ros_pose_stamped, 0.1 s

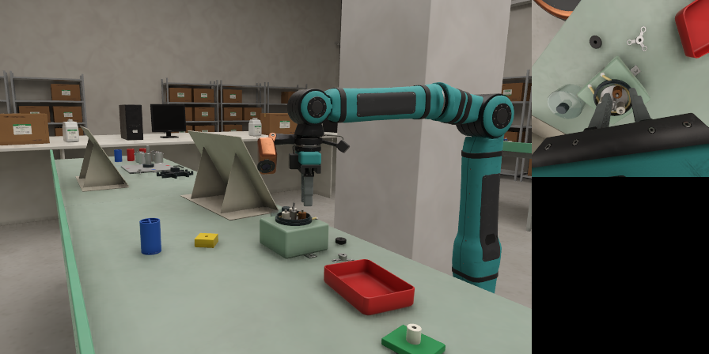R 629 -34 1031, 0 0 -100, 35 94 0, 32. Camera 1079 773 1248, -38 -91 -17, -92 39 0
pose: {position: {x: 0.6295, y: -0.0341, z: 1.0307}, orientation: {x: -0.178, y: -0.984, z: -0.002, w: 0.000}}
gripper: {position: 0.0317}

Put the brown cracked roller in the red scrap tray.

pose: {position: {x: 0.6351, y: -0.0457, z: 1.0068}, orientation: {x: -0.196, y: -0.981, z: 0.001, w: 0.001}}
